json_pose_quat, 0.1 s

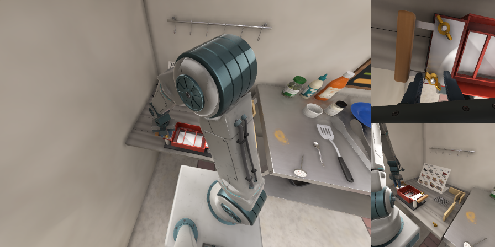R 311 335 113, 0 0 -100, 24 -97 0, 36. Base. Camera -6 164 717, 56 11 -82, 19 -98 0
{"arm": {"position": [0.311, 0.335, 0.113], "rotation": [0.002, -0.993, -0.121, 0.001], "gripper": 0.036}, "base": [0.000, 0.000, 0.000]}

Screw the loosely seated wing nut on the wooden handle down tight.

{"arm": {"gripper": 0.000}}
